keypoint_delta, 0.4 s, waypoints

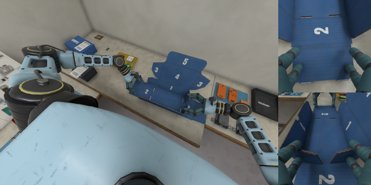R 299 536 203, -80 47 37, 42 0 91, 86, tips 18 -50 130, 19 52 130, -19 52 130, -19 -53 130. L -15 573 345, 50 82 -27, -48 0 -88, 90, tips 19 53 131, 19 -53 131, -19 -52 131, -19 51 131. Base. Head 29 63. Camera 600, 0 89 46, 100 0 0

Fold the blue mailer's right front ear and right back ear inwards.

R499508504512498525486502469t500515501i500478501m500479501r500522501 L500511500500500495504500502t500500500i500500500m500516501r500482502 B500500500
